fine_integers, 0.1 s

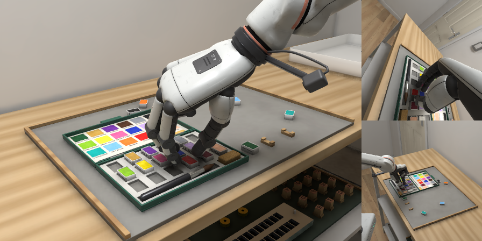R 355 351 44, 31 7 -95, -8 100 5, 19, tips 21 45 176, 34 86 178, 9 84 177, -14 59 84, -31 57 77. Base. Camera -175 458 339, 90 -17 -41, -19 -98 -1
35473,35093,4369,-956,28172,873,1930,2086,4460,17638,3400,8622,17850,863,8419,17674,-1440,5899,8449,-3067,5708,7657,0,0,0

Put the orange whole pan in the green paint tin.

35485,35178,4705,-954,28171,873,2158,2101,4403,17646,3405,8794,17856,862,8599,17758,-1443,5908,8704,-3055,5626,7825,4,-3,0
